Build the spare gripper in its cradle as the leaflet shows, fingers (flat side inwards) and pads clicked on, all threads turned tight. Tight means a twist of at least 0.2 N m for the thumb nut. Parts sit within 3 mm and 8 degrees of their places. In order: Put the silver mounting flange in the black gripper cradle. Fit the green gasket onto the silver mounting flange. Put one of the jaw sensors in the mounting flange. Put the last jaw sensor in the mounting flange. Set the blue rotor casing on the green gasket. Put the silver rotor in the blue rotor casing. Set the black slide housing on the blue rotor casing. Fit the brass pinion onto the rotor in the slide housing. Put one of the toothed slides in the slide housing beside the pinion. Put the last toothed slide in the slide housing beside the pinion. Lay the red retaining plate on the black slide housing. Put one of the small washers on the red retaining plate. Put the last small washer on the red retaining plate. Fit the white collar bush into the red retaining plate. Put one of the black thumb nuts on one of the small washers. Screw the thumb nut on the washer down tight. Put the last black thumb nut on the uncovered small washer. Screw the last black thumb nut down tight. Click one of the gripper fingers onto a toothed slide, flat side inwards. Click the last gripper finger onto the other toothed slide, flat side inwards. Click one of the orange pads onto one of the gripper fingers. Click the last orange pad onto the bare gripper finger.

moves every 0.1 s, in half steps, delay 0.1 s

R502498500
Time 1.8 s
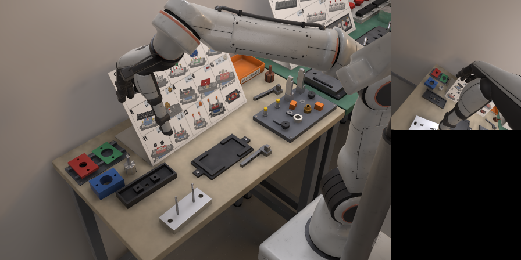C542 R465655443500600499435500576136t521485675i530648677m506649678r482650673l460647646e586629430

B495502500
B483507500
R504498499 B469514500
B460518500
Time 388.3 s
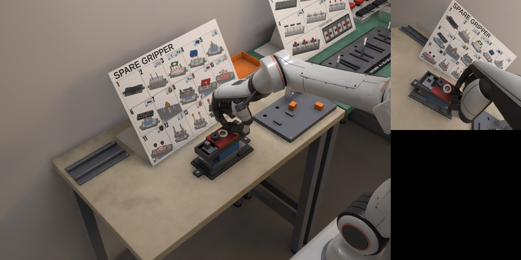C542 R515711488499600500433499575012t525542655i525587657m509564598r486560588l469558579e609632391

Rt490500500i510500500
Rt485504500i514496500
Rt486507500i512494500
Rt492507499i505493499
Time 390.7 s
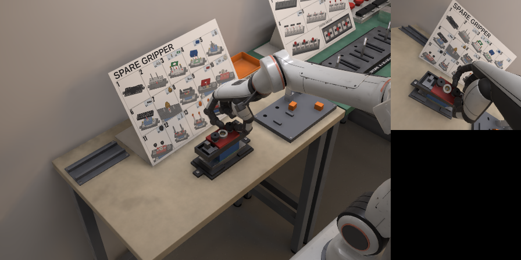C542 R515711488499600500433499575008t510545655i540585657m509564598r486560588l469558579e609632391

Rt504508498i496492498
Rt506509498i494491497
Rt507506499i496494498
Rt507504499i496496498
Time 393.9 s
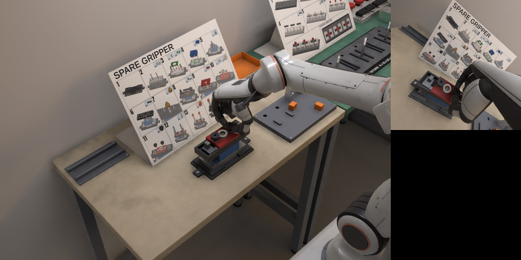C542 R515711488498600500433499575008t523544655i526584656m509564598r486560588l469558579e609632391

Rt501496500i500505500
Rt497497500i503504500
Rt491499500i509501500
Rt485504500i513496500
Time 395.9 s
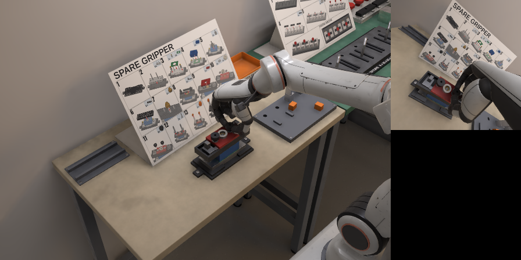C542 R515711488498600500433499575009t524544655i525585656m509564598r486560588l469558579e609632391

Rt499496500i501505500
Rt493498500i506503500
Rt487502500i512498500
Rt485506500i515494500
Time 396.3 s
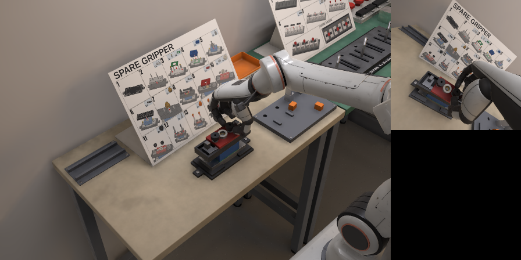C542 R515711488499600500433499575015t523540655i527590657m509564598r486560588l469558579e609632391

Rt489507500i510493500
Rt497507499i503493499
Rt503508498i497492498
Rt506509498i494491497
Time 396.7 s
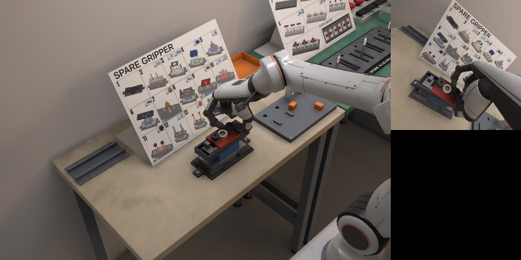C542 R515711488499600500433499575003t509548655i541582656m509564598r486560588l469558579e609632391

Rt507506499
Ri496496498
Rt507504498i495496497
Rt509504498i495497498
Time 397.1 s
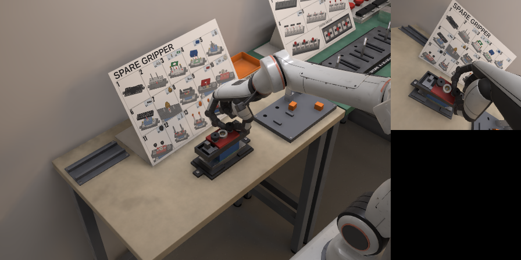C542 R515711488499600500433499575001t511550655i538580656m509564598r486560588l469558579e609632391

Rt510504497i494497497
Rt511504497i494497497
Rt511505497i494496497
Rt510506497i494495497
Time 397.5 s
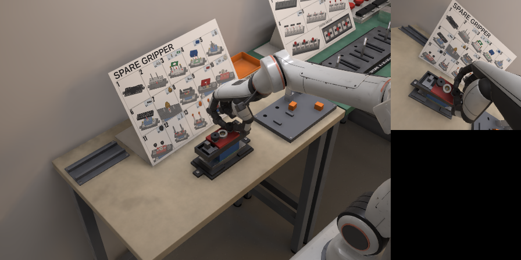C542 R515711488498600500433499575007t518546655i531584657m509564598r486560588l469558579e609632391

Rt508507497
Rt504499500i497501500
Rt502497500i499504500
Rt501496500i500505500
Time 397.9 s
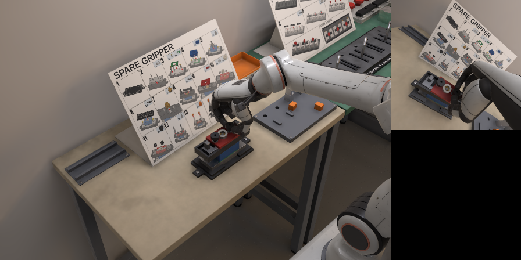C542 R515711488498600500433499575010t525543655i525586657m509564598r486560588l469558579e609632391

Rt497497500i504504500
Rt490500500i510500500
Rt485504500i514496500
R502500500t486507500i512494500
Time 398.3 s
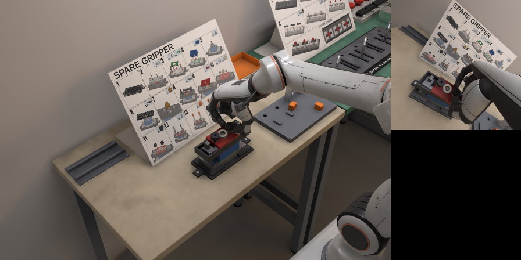C542 R515711488499600500433499575015t521540655i530590657m509564598r486560588l469558579e609632391

Rt493508499i506493499
Rt500508499i499492499
Rt505509498i495491497
Rt507506499i495493498
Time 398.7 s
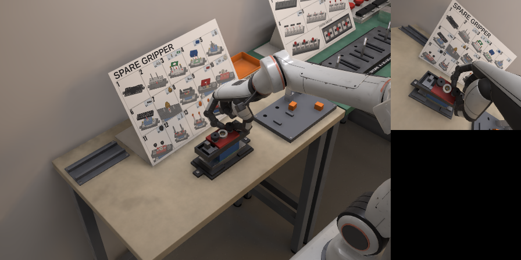C542 R515711488499600500433499575001t509550655i540580656m509564598r486560588l469558579e609632391

Rt507505499i496495498
Ri496496498
Rt508504498i495496497
Rt509503497i494497497
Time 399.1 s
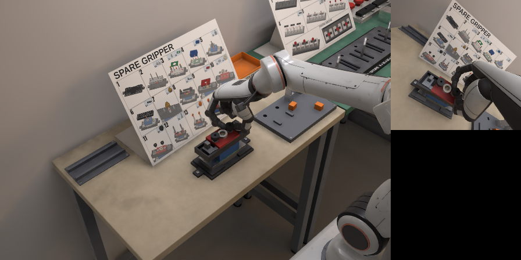C542 R515711488499600500433499575001t511550655i538580657m509564598r486560588l469558579e609632391

Rt511503497i493497497
R500500500t511504497i493496497
Rt511506497i494495497
Rt509507497i496494497
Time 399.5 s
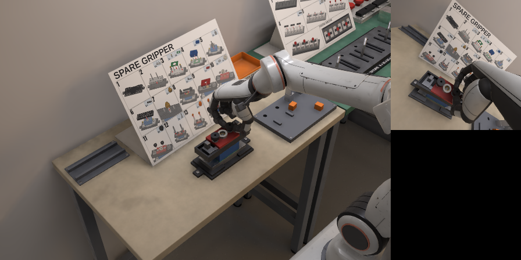C542 R515711488499600500433499575007t518545655i531584657m509564598r486560588l469558579e609632391

Rt505500500i497501500
Rt503498500i499503500
Rt501496500i499505500
Rt499497500i502504500
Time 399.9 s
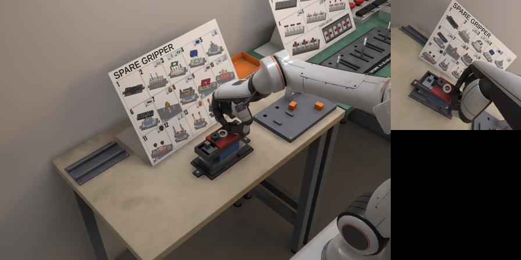C542 R515711488499600500433499575011t525543655i526587657m509564598r486560588l469558579e609632391

Rt492499500i507502500
Rt487503500i513497500
Rt485506500i514494500
Rt490507500i509493500
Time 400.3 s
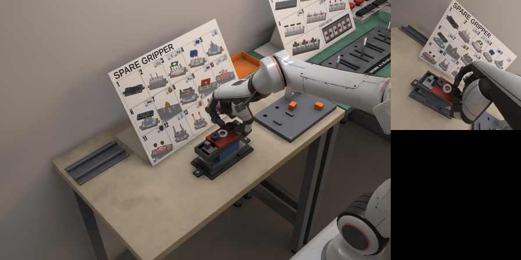C542 R515711488499600500433499575014t518541655i533589657m509564598r486560588l469558579e609632391

Rt497508499i501493499
Rt504509498i496492498
Rt506509498i494491497
Rt507505499i496494498
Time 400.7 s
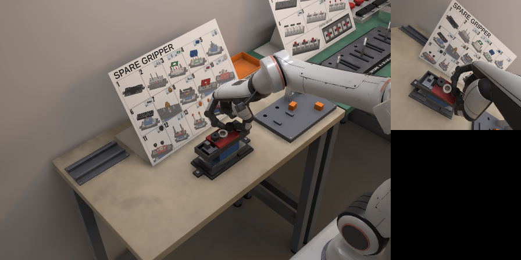C542 R515711488499600500433499575000t510550655i539580656m509564598r486560588l469558579e609632391

Ri496496498
Rt508504498i495496497
Rt509503498i494497497
Rt510503497i494497497
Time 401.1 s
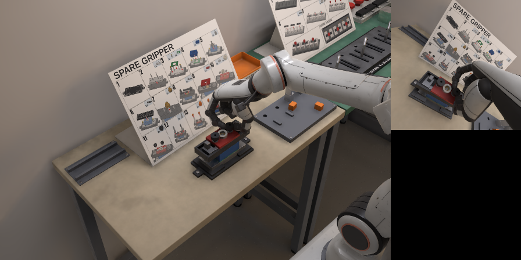C542 R515711488499600500433499575002t512549655i536581657m509564598r486560588l469558579e609632391

Rt511504497i494496497
Rt511505497i494495497
Rt510507497i495495497
Rt508507497
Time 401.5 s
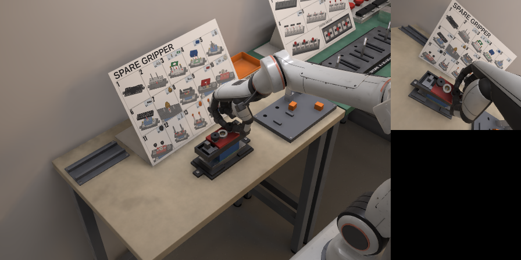C542 R515711488499600500433499575008t521545655i528584657m509564598r486560588l469558579e609632391

Rt504499500i498502500
Rt502496500i499505500
Rt500496500i500505500
Rt495497500i505503500
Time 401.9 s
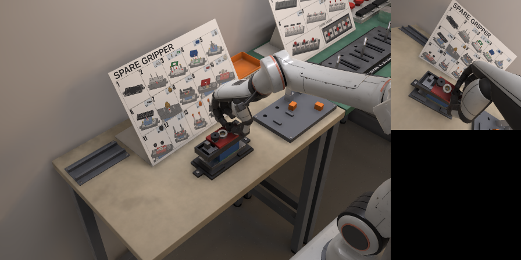C542 R515711488498600500433499575012t525542655i525588657m509564598r486560588l469558579e609632391

Rt488501500i511499500
Rt484505500i514495500
Rt487507500i511494500
Rt495508499i504493499
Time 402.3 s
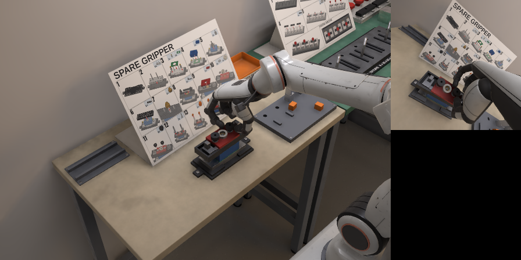C542 R515711488499600500433499575010t511543655i539587657m509564598r486560588l469558579e609632391

Rt502509498i498492498
Rt506509498i495491497
Rt507506499i495493498
Rt507505499
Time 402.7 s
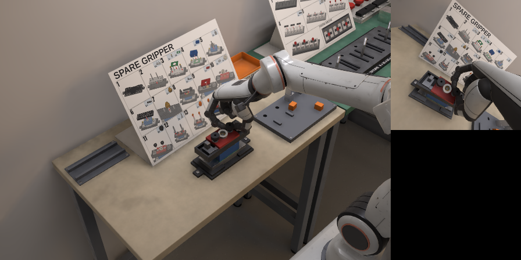C542 R515711488499600500433499575000t510550655i539579656m509564598r486560588l469558579e609632391

Rt507504499i495496498
Rt508504498i495497497
Rt510503497i494497497
Rt511504497i494497497
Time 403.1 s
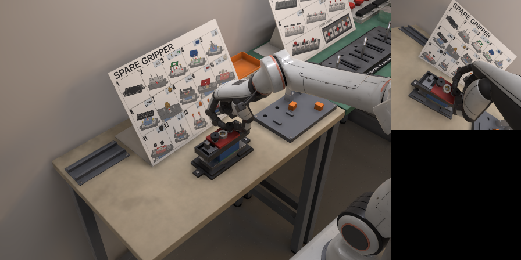C542 R515711488499600500433499575003t513548656i536581657m509564598r486560588l469558579e609632391

Rt511505497i494496497
Rt510506497i494495497
Rt509507497
Rt505499500i497501500
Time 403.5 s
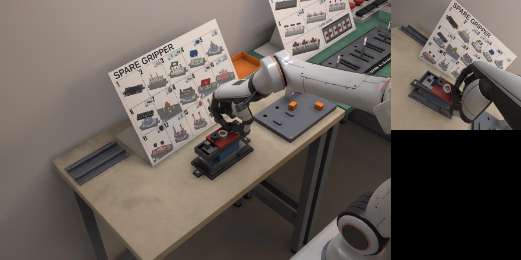C542 R515711488498600500433499575008t522545655i527585657m509564598r486560588l469558579e609632391

Rt503497500i499504500
Rt501496500i499505500
Rt497497500i502504500
Rt491499500i509501500
